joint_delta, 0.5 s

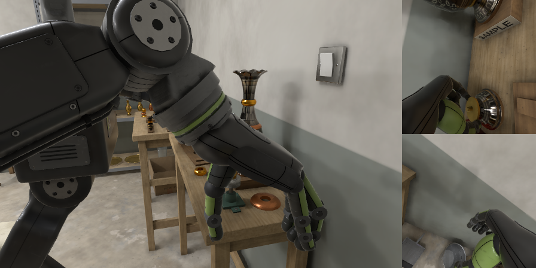R joints 105 115 -81 140 -98 78 -146, 288 -413 245, 0 0 -100, 99 -17 0, 69, tips 15 5 125, 21 89 126, 4 89 125, -12 90 122, -27 89 109. L joints 52 69 -69 105 43 -41 1, 527 362 53, 32 39 -87, -77 64 1, 27, tips 16 -17 124, 15 -74 125, 6 -45 63, -10 -43 56, -22 -42 51. Torso joints 448. Base. Camera 178 -633 429, 22 93 -30, 97 -23 -2

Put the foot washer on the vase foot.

R500500500500500500500501t500500500i500500500m500500500r500500500l499503499 L503501501501504497497503t500503500i500497500m500500500r500500500l501501501 B500500500
